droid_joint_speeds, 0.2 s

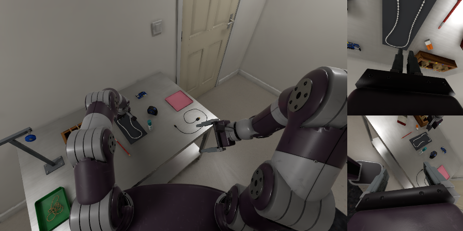R joints 20 4 23 133 68 51 -9, 332 -117 343, 20 69 -69, 89 17 43, 94. L joints 10 55 29 58 -42 23 76, 601 342 129, 28 32 -91, -75 66 0, 16. Torso joints 831. Base. Camera 18 1 899, 61 1 -79, 1 -100 0

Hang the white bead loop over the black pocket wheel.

[0.01, 0.00, 0.00, 0.00, 0.00, 0.00, -0.01, 0.00, 0.18, 0.89, -0.45, -0.57, 0.31, 0.01, -0.51, 0.83, 0.000, 0.000, 0.000, 0.00]
